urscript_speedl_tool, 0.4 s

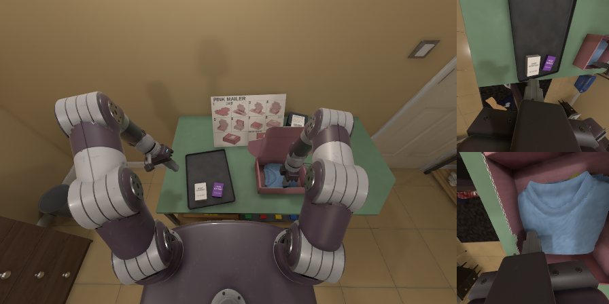R 288 795 375, 0 98 -17, 0 17 98, 0. L -235 665 387, 45 89 -8, 89 -45 0, 0. Base. Head 0 54. Camera 1600, 0 81 58, 100 0 0

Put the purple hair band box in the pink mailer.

speedl(in_tool([0.022, 0.060, -0.162, -0.40, 0.00, 0.00]), a=5) # right
rq_move(255) # right
speedl(in_tool([0.000, 0.000, 0.000, 0.00, 0.00, 0.00]), a=5) # left
rq_move(255) # left
set_base([0.000, 0.000, 0.000])
set_head([0.00, 0.00])
